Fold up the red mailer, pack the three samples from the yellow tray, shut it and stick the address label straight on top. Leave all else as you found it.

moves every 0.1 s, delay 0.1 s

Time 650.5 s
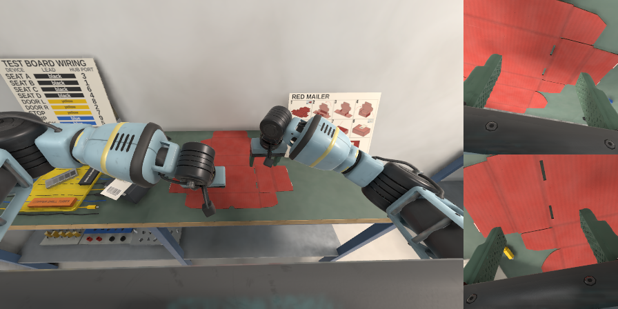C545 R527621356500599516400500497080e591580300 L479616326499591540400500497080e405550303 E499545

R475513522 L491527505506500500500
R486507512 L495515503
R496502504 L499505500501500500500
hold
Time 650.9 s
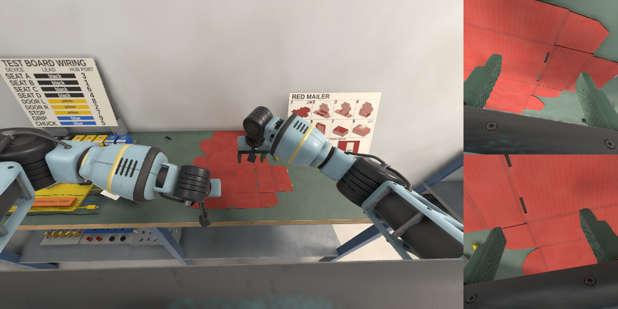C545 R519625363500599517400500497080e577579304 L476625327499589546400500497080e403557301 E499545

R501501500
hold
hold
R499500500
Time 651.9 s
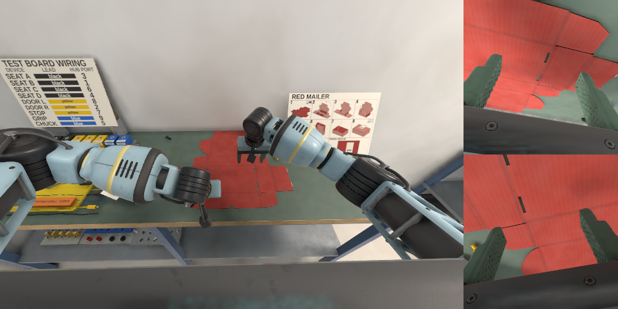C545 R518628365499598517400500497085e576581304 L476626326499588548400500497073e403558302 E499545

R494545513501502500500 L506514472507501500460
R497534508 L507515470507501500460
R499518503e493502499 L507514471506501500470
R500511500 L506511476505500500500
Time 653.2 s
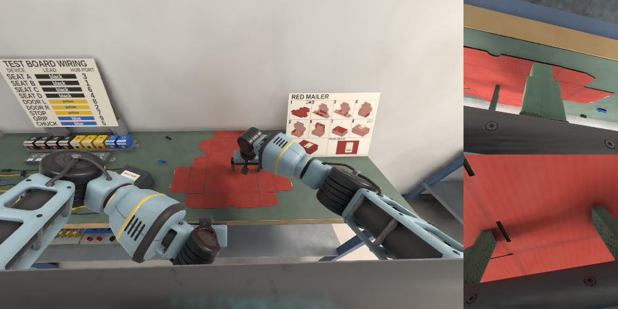C545 R516648370500598518400501500104e566586303 L481637305499579561400500499000e414572303 E499545

hold
hold
hold
R499512506 L502501500501500500500
R499513509 L504504497502500500500
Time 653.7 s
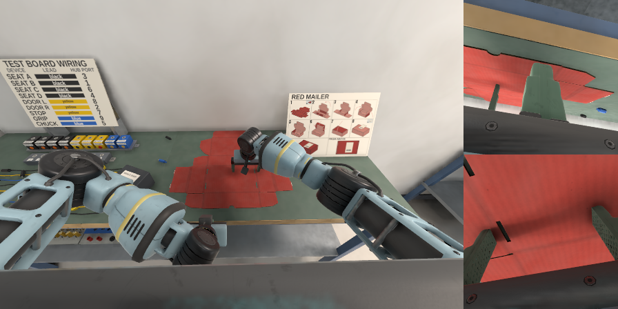C545 R516648370500598518400501500104e566586303 L481637306499579561400500499000e414572303 E499545

R501514500 L504506496502500500500e511504502
R504513488 L505506496502500499500e514501503
R506513478 L506506495503500500500e517501503
R507514472 L507506492503500500500e518503503
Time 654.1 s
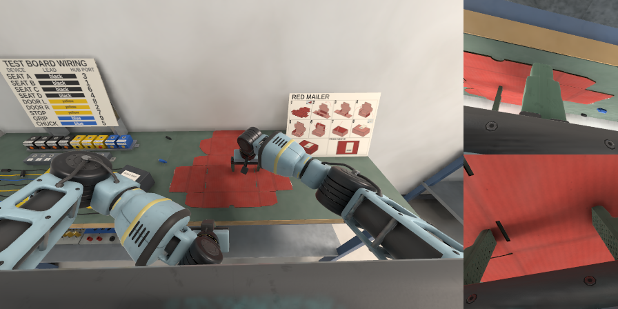C545 R516648370500598519400500499104e567586302 L483639303500577563400500499000e419573303 E499545

R507514471 L507507491503500500500e519503502
R507514471 L506507492503500500500e519504502
R507514471 L506506494503500500500e518503501
R507514471 L506506493502500500500e517502501
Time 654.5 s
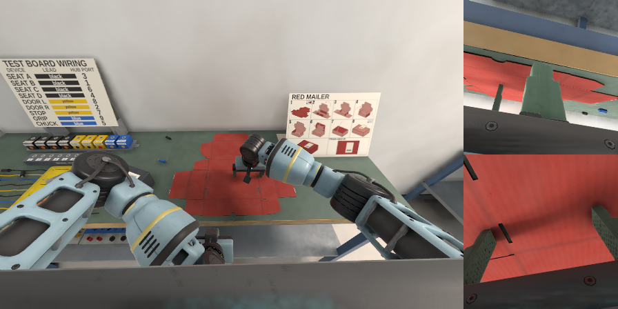C545 R517648361500598521400501499104e576590299 L486642300499574567400500499000e427575304 E499545

R507514471 L505504494502500500500e516500500
R507514473 L504504495502500500500e515500501
L504504496e514500501
R502514494 L503503497501500500500e512499501
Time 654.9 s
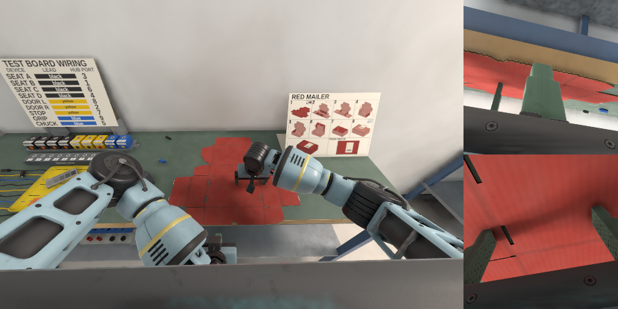C545 R520648351500598521400501499104e583592296 L488644297500572570400500499000e434575305 E499545

R501514498 L502502499e507498500
hold
L500500501
hold
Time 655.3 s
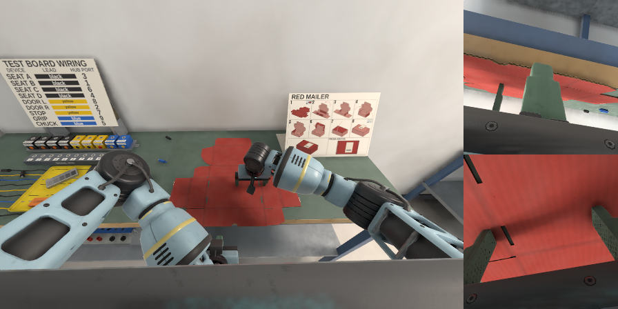C545 R519648351500598519400501499104e583592297 L488645296500571571400500499000e437575305 E499545

L500501502
R501515498 L499508506
R501516498 L498517510
L498521511
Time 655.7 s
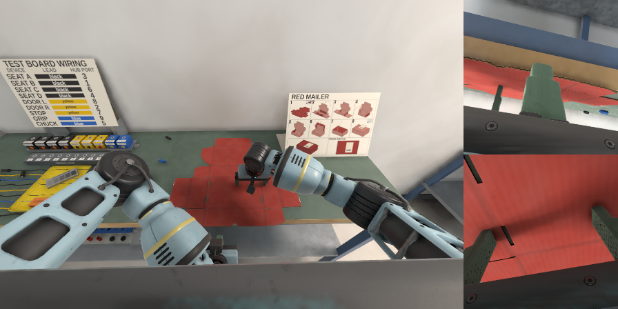C545 R519648351500598519400501499104e582592297 L488647297500571571400500499000e437575305 E499545

L498521513
L499513519
L499503523
L500492517
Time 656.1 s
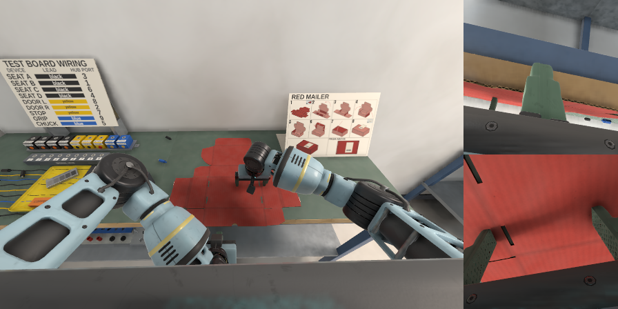C545 R520648351501598519400501499104e582592297 L487654304499571571400500499000e435577305 E499545

L500485509
L500477510499501500500
L500471518498500500500
L500470529495500500500
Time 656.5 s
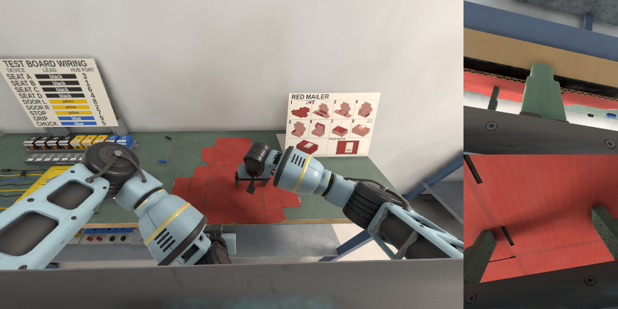C545 R520648351501598519400501500104e582592297 L487647308500572569400500500000e432570307 E499545

L500475537491500500500
R501516497498499501500 L500487541487500501500
L500498539485500500500
L500507534485500499500
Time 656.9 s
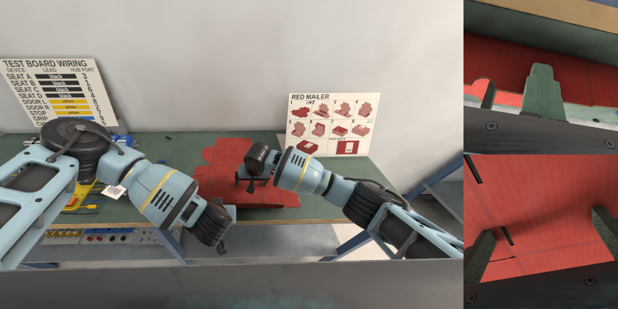C545 R520648351501598519400501500104e582592297 L487639322499582557400499500000e424556308 E499545

L500513528485500500500
L500516520487500500500
L500515513490500500500
L500511507
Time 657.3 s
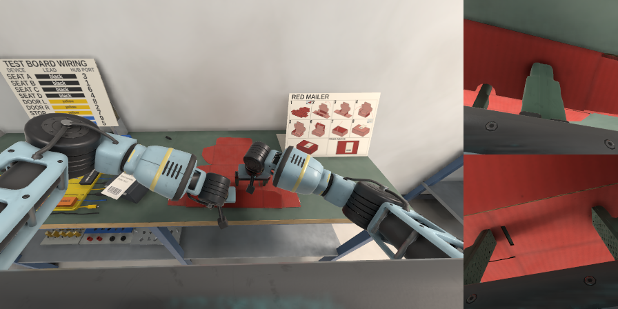C545 R520648352501598519400501500104e582592297 L487643331500592540400500500000e421554308 E499545

L500510506498499500500
hold
hold
hold
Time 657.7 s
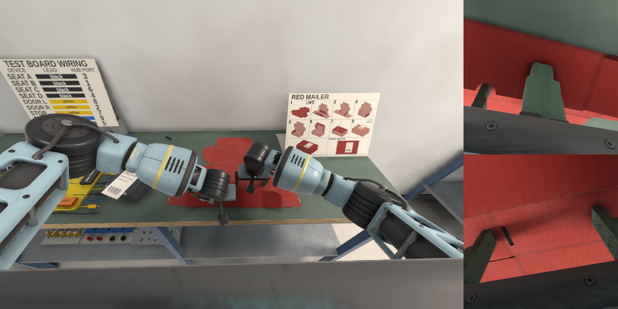C545 R520648352501598519400501500104e582592297 L487643332500593536400500499000e421554308 E499545

hold
hold
hold
hold
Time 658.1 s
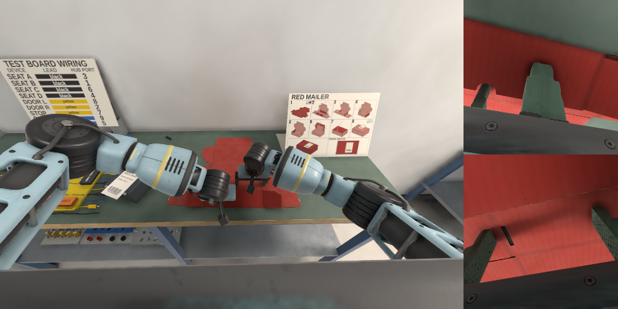C545 R520648352501598519400501500104e582592297 L487644332500593536400500499000e421554308 E499545

hold
hold
hold
hold
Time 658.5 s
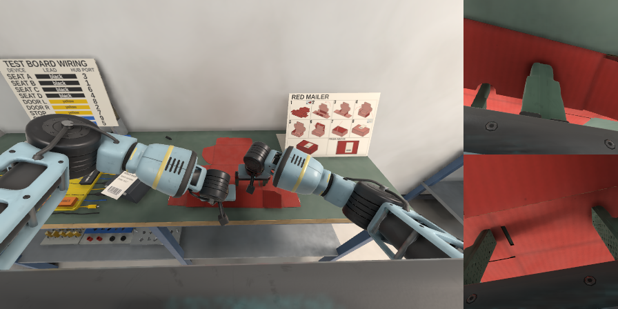C545 R520648352501598519400501500104e582592297 L487644332500593536400500499000e421554308 E499545

hold
hold
L495492493500502500500
L490479481500503500500
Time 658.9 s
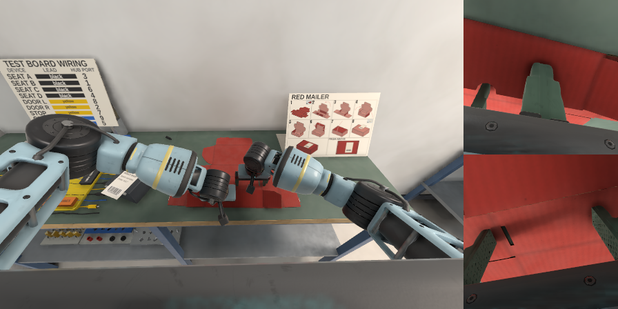C545 R519648352501598519400501500104e582592297 L487643331500593536400500500000e421554308 E499545

R502516497 L485484468499502500500
L482498460498501500500
L474514468498500501500
L466522484498500501500
